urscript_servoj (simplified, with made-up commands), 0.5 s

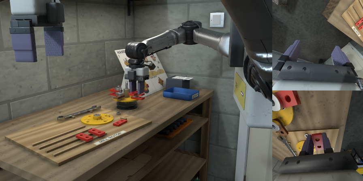R joints 109 59 -116 115 -85 78 -17, 467 -310 122, 0 0 -100, -93 36 0, 28. L joints -32 138 37 91 129 -85 27, 516 346 352, 0 0 -100, 0 -100 0, 94. Torso joints 425. Base. Camera 214 846 404, 21 -95 -23, -98 -21 -1
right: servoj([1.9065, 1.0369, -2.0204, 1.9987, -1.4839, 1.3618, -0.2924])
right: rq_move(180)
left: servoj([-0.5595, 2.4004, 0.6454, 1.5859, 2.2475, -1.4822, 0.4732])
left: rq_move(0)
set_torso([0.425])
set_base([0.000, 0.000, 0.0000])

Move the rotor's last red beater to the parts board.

right: servoj([1.7783, 0.8740, -2.0264, 2.0786, -1.5971, 1.2489, -0.0294])
right: rq_move(253)
left: servoj([-0.5595, 2.3999, 0.6456, 1.5869, 2.2475, -1.4811, 0.4737])
